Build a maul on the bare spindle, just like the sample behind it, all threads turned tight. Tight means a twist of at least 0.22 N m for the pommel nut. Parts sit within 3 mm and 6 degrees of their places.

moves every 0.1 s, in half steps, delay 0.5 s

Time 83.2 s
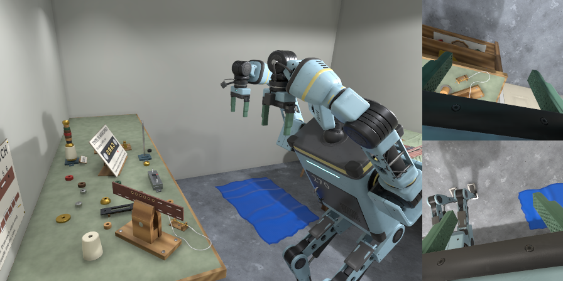C519 R534579569500600501459499591110e596547609 L554568462500600500541500409110e604549415

hold
R500496500 L500496500
R500488500e493498509 L501488502e500492500
R503478501e488492513 L503478501e501480502
R501470502e490482513 L503468501e506468504
R502460499e490474508 L502460499e507460508
R500450500e491468505 L500450500e507456512
R500448500501500502500e494464502 L500448500e508454514
R500452500e496462501 L500450500499500503500e509452512
R500456500e497464503 L500456500e507456508
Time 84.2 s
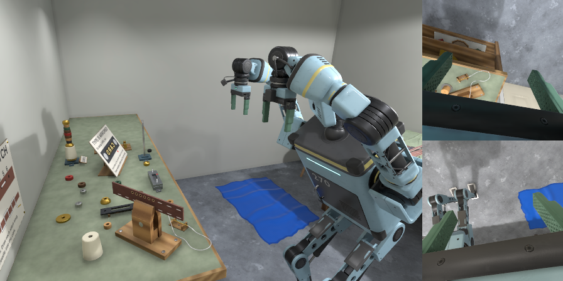C519 R534575569500600501459499591110e595545611 L554563462500600500541500409110e605545416

R500458500e497464503 L500458500e507458508
R500458500e499462503 L500458500e508458510
R500460500e501462502 L501460502e505460507
R503458501e501460502 L503458501e505458507
R500456500498500501500e501460502 L502456499e507456508
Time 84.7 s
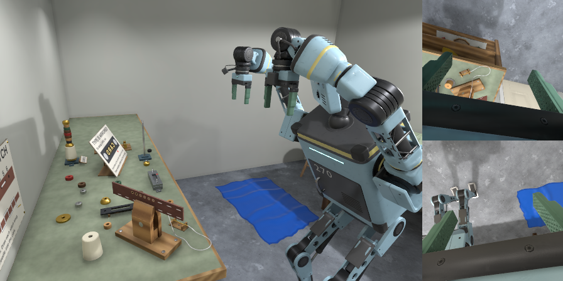C519 R535561569499600501460499591110e593535612 L554549462499600500541500409110e607532419

R500458500e501460502 L500458500e507458506
R500460500e501460502 L500460500e505458507
R500458500e501458502 L500458500e507456508
R501458502e501458502 L500456500e507458508
R503458501e501456504 L503458501e505460507
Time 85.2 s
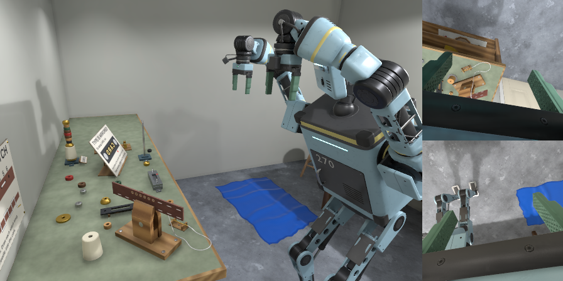C519 R535550569499600500460499591110e593525612 L555538462499600499541500409110e609521422

R502460499e501456504 L503460501e507460506
R500458500e503454501 L500458500e508458510
R500460500e503454501 L497460499e506460510
R499462498e503452501 L498462501e506462510
R497470499e501454502 L497472499e505466507
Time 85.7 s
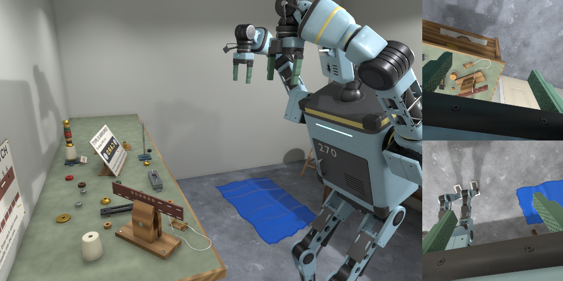C519 R535538569499600500460499591110e593513613 L555526462499600500541500409110e611509424

R496480500e499460503 L495482498e506470504
R495492498502500499500e494478502 L494494496501500497500e501484504
R495502498501500497500 L495502498
L495504498
L500496500
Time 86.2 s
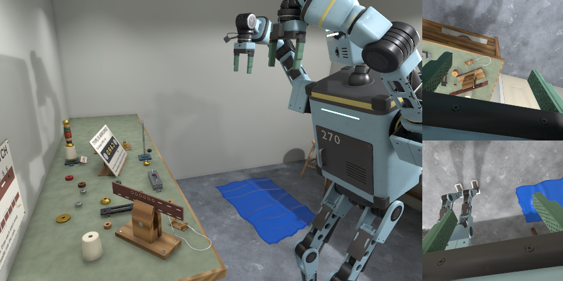C519 R535528569499600500460499591110e593500613 L555516462499600500541500409110e613499426

hold
hold
L502506489500504500460
L500514477501510497460
L499518470502520495466
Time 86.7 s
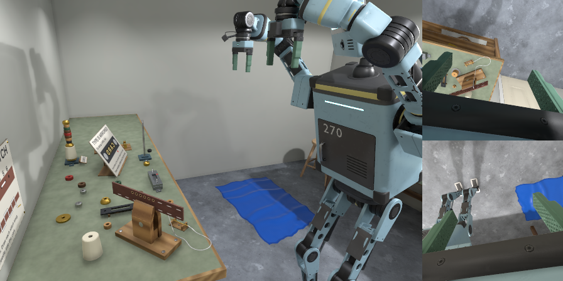C519 R534528569500600501460500591110e592498613 L553516462500600500541500409110e613497427

L502518471502526493500
L502518471502532493500e502504484
L501516474502534493500e505498492
L501516474503536490500e503498497
L501516474501536491500e502496499
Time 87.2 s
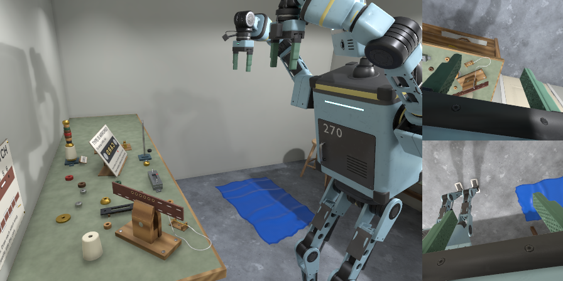C519 R534527569500600501460499591110e592498613 L554518458502600501534500406072e612499423

L501516476499536492500e503494503
L500516477498536490500e504496509
L500514477498536490500e502494512
L500514477499534492500e504492509
L501516476499536492500e501492508
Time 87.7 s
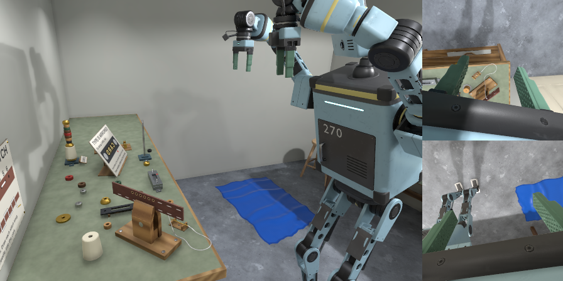C519 R534527569500600500460500591110e592498613 L554523450510599500502500400066e613499420

L499516475496536491500e500498511
L499514475495536491500e499498509
L499516475495536491500e500500504
L499514475495536493500
L499516475495536493500
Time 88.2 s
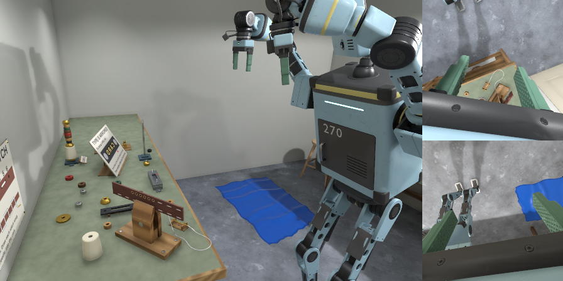C519 R534527569500600501460499591110e592498613 L554528443518598494469500405066e613498422

L498514473495534493500e500502494
L498516473493536494500e502498495
L498516473493536494500
L497516471493536494500
L497514469492536495500
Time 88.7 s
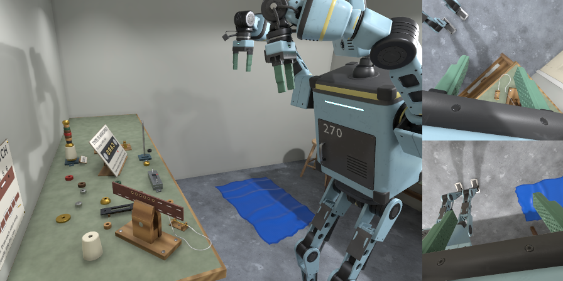C519 R534527569500600500460499591110e592498613 L553532437522596483439500421066e613498422

L498518468492534495500
L498520468492534497500
L497518469493532498500e513496478
L497510482495520498500e509496490
L500502494497508499500e504496500
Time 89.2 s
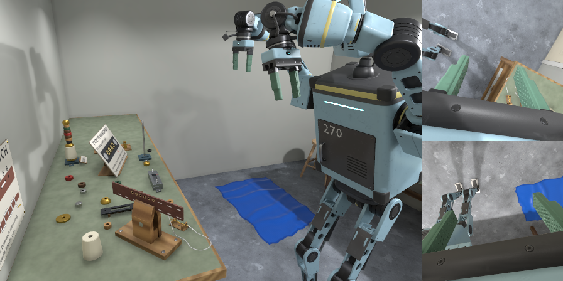C519 R534527569500600500460500591110e592498613 L552537429519593470416500446066e614499419

hold
hold
hold
hold
L498510484497514499500
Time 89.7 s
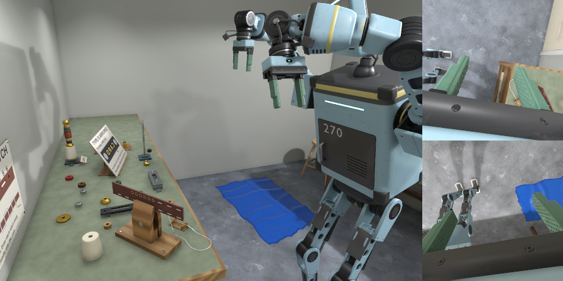C519 R534527569500600501460499591110e592497613 L552540423514591461406500466066e616498415

L496520467495530498500
L497524458493536498500
L498524456491536499500
L499526453491536499500
L501526452494536500500e531500458
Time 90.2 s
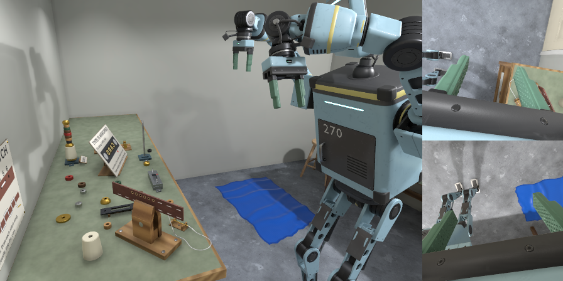C519 R534527569500600500460500591110e592498613 L552541421512591460405500470066e616498414

L501528448494536500500
L501526446492536501500
L501530446492536501500
L502526450493536503500
L503524454493536503500e538526444
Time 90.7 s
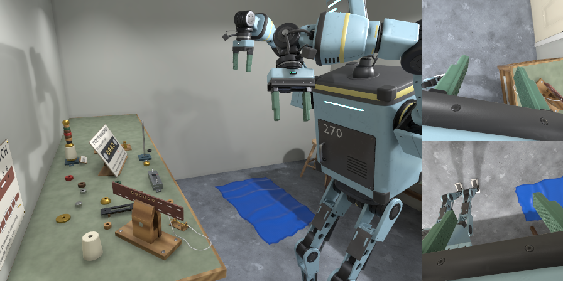C519 R534527569500600500460500591110e592498613 L551548409498587452400500504066e623500403

L502520456491536504500e534536444
L502518461491536504500e539530451
L500516466493534505500
L498512468494534507500
L501514470493536505500
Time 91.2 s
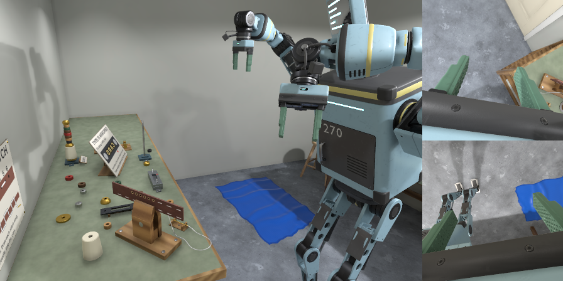C519 R534527569500600500460500591110e592497613 L551555396479584449407500537066e632504389

L502512471491536505500
L500512472492536507500
L499512475495536508500
L499512475495534508500e549532470
L500510477497530508500e544528476
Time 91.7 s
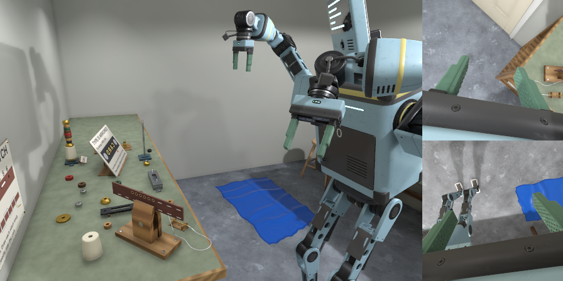C519 R534527569500600500460500591110e592498613 L552559386459579454425500566066e644512377

L501510480496526506500e536524482
L502508482498520505500
L501508485499512503500
hold
hold
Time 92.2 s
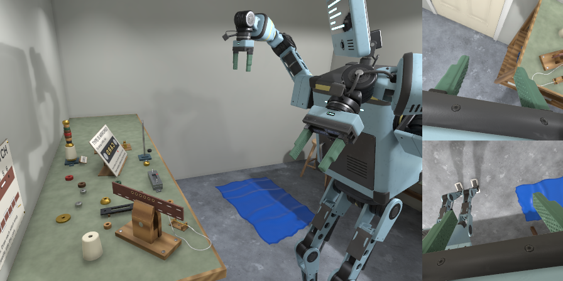C519 R534527569500600500460500591110e592498613 L551562379440573466450500586066e656520369

hold
L500500500
hold
B504499496
B511497488
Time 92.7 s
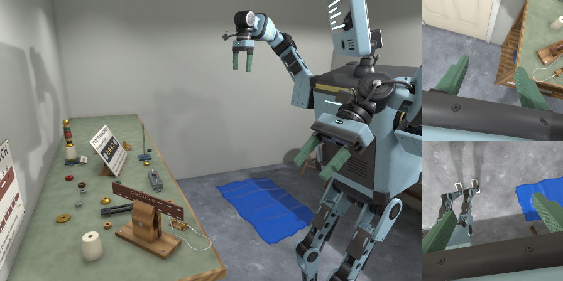C519 R534527569500600501460499591110e592497613 L551564376436571471459500591066e660523366

B519494479
B527492471
B534490463
B540487455
B546485449
B551484444
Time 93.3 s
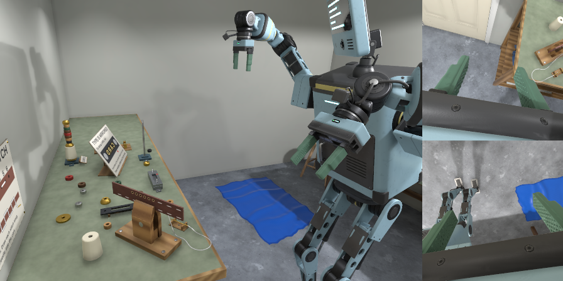C519 R534527571499600500462499592110e592497615 L546564378435571472461500592066e651523366

B556482438
B560479433
B563478429
B565477426
B566477426
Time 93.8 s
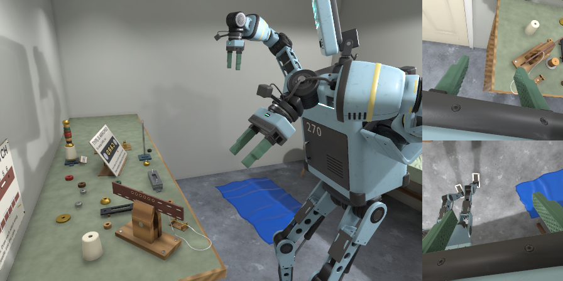C519 R523527588500600500477499597110e588497622 L505564395431571483476500597066e603523366

B567477425
B567477425
B565477427
L503498501 B564478429
L503498501501502502500 B560480433
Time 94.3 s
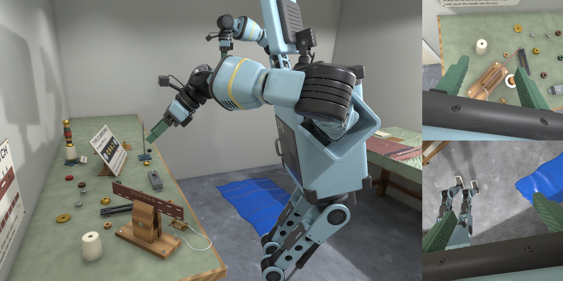C519 R513527618500600500503500600110e585497634 L446564437430571502502500600066e532523384

B556481437
L504498499 B552482441
B546485448
B541487455
L503498497 B534490462
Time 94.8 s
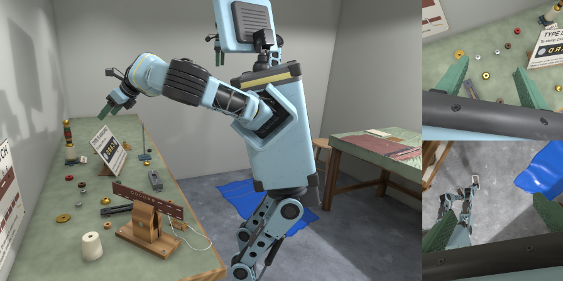C519 R512527651500600500531500595110e586497647 L397564496433571521530500596066e467524420

B528492469
B520494477
B513496486
hold
hold
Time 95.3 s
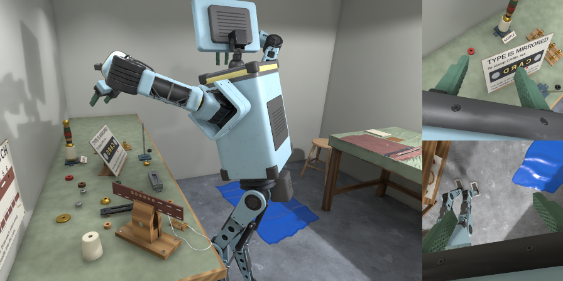C519 R517527675500600500549500587110e589497656 L374564546438571535549500587066e429524455

hold
hold
hold
hold
hold
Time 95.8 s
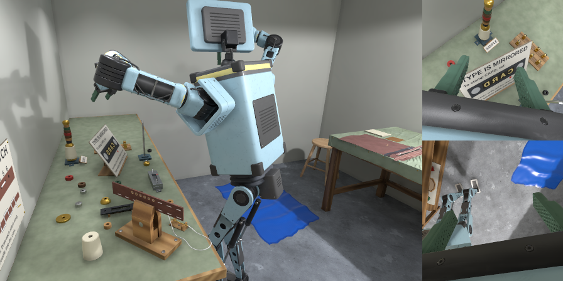C519 R520527682500600500554500584110e590497658 L369564562440571538554500584066e421524465

hold
L499510486500494500500
L497524471500488500500
L497536458500480500500
L498538451498474501500
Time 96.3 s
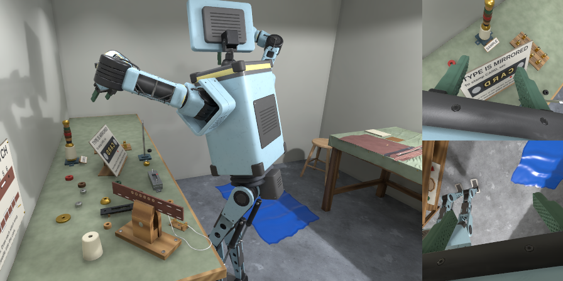C519 R520527682500600500554499584110e590497658 L369564561440570538554500584066e421524464

L498544445498468501500
L497546443500464500500e497530482
L498548439500462500500
L497548437500464500500
L498548434500464500500
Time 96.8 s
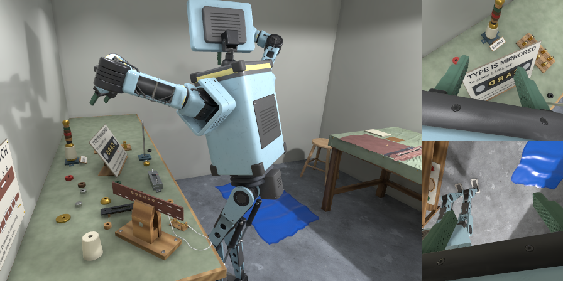C519 R520527682500600500554499584110e590497658 L368569554436570531544500590066e421527461

L498552434500462500500
L499556430500462500500
L497560426498464501500e503540480
L497564420497462499500
L498564417500462500500
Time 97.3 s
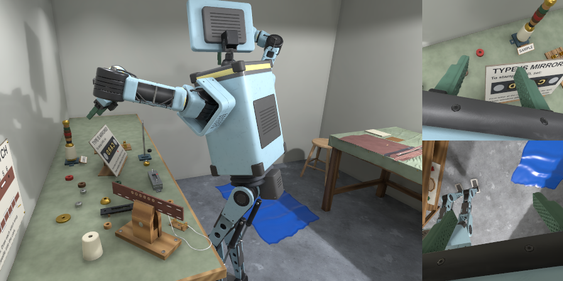C519 R520527682500600500554500584110e590497658 L368582538429570509513500599066e421534457

L497566415500464500500
L497566415500464500500e511538479
L498564417500462500500
L497562422500462500500
L499558430500464500500
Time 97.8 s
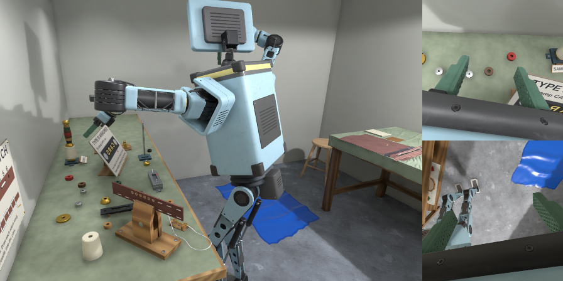C519 R520527682500600500554500584110e590497658 L367598518431570484477500597066e422543452

L500552434498464501500
L501548437498464501500
L501546442500464500500
L502546444502462499500
L501544446500462500500
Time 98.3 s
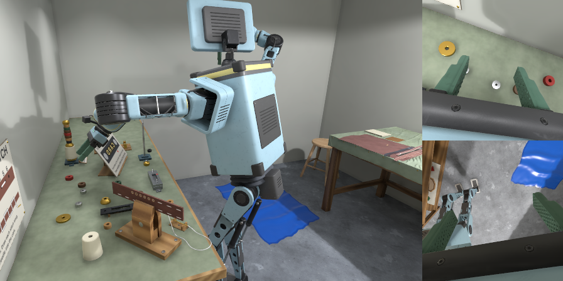C519 R520527682500600500554499584110e590497658 L366616496441571462445499584066e424551448

L500544451500464500500
L501544452499466498500
L502542454500468500500
L500538461500474500500
L499532470500482500500
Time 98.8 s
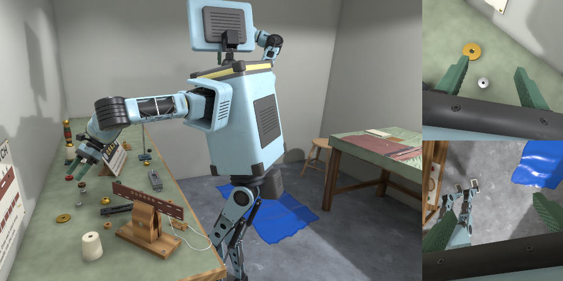C519 R520527682500600500554499584110e590497658 L366629479458571443420499559066e423555450

L499526481502490499500
L499514492502496499500
L499504498500498500500
L500500500
hold
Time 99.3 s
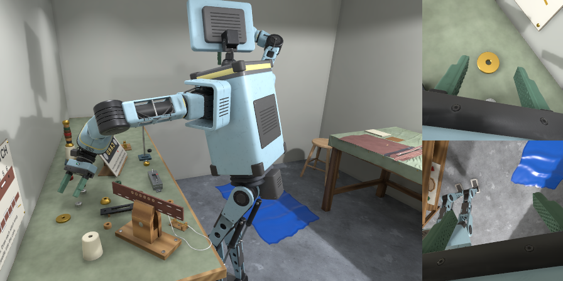C519 R520527682500600500554499584110e590497658 L366640467476570433406500534066e420559454

hold
hold
L492528490
L486556480
L487562477
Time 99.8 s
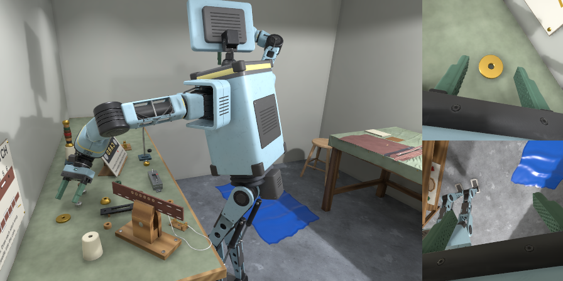C519 R520527682500600500554499584110e590497658 L366643465478571433405500531066e420560455

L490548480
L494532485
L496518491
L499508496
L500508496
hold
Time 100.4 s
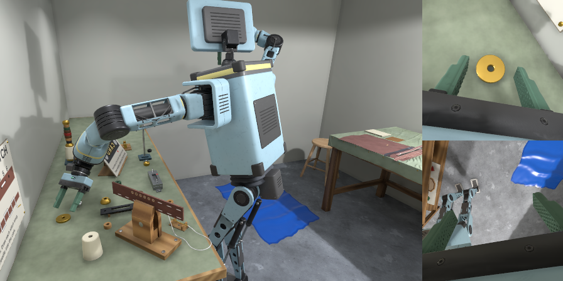C519 R520527682500600500554499584110e590497658 L363653461479571433405500531066e419565458

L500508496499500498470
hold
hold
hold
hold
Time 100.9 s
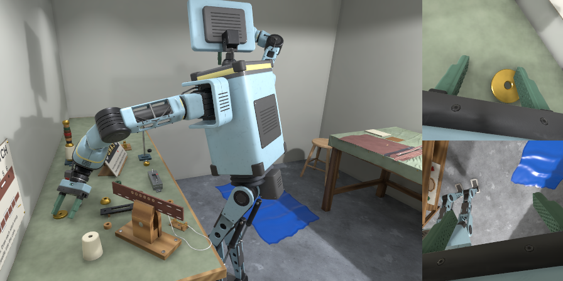C519 R520527682500600500554500584110e590497658 L362656460478571433405499531066e419566459

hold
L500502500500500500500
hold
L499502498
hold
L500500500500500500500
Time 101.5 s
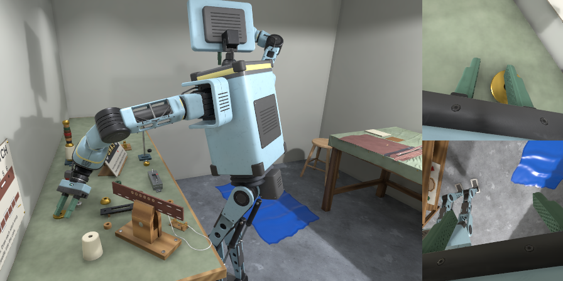C519 R520527682500600500554500584110e590497658 L362656459477570432405499531036e418566459

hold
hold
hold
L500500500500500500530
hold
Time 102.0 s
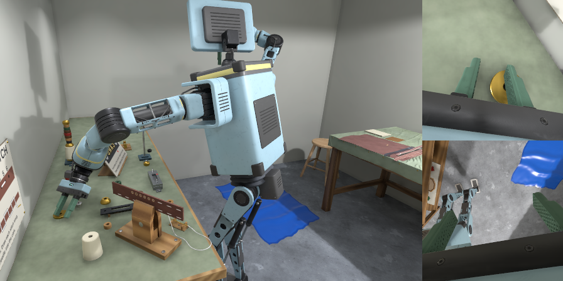C519 R520527682500600500554500584110e590497658 L362656459477570432405498531036e418566459

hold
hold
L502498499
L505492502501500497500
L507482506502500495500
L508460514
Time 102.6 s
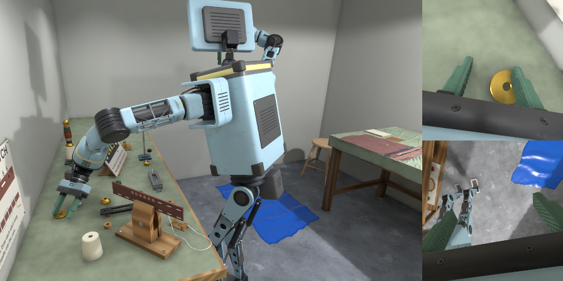C519 R520527682500600500554499584110e590497658 L362656459477570432405498531066e418566459

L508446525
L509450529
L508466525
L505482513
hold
